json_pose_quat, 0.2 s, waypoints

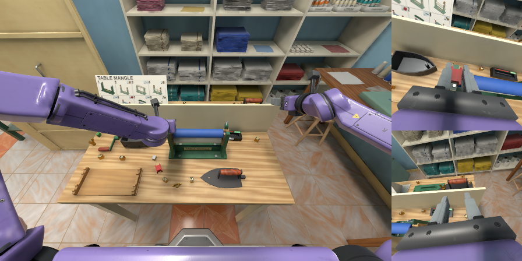R 604 -349 324, 82 9 -57, 11 -99 0, 38. L 560 124 236, 76 0 -65, 0 -100 0, 26. Base. Head 0 50. Camera 127 0 705, 64 0 -77, 0 -100 0
{"right": {"position": [0.604, -0.349, 0.324], "rotation": [0.025, -0.885, -0.051, -0.463], "gripper": 0.038}, "left": {"position": [0.560, 0.124, 0.236], "rotation": [0.001, 0.908, 0.000, 0.420], "gripper": 0.026}, "base": [0.000, 0.000, 0.000], "head": [-0.001, 0.878]}

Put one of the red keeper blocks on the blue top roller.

{"right": {"position": [0.604, -0.349, 0.325]}, "left": {"position": [0.560, 0.124, 0.230], "gripper": 0.000}}
